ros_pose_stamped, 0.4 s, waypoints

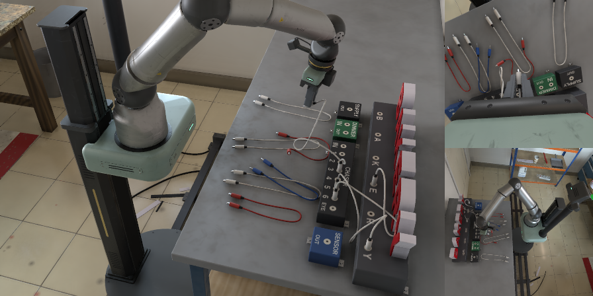R 487 163 998, -14 4 -99, 26 97 0, 11. Base. Camera 589 -947 1764, -24 72 -65, 96 28 -4
pose: {position: {x: 0.4868, y: 0.1632, z: 0.9982}, orientation: {x: -0.130, y: -0.989, z: -0.010, w: 0.074}}
gripper: {position: 0.0106}
base: {forward: 0.0000, left: 0.0000, turn_left: 0.000}

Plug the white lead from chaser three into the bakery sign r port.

pose: {position: {x: 0.5153, y: 0.1044, z: 1.0375}, orientation: {x: -0.163, y: -0.984, z: 0.014, w: -0.070}}
gripper: {position: 0.0005}
base: {forward: 0.0000, left: 0.0002, turn_left: 0.000}
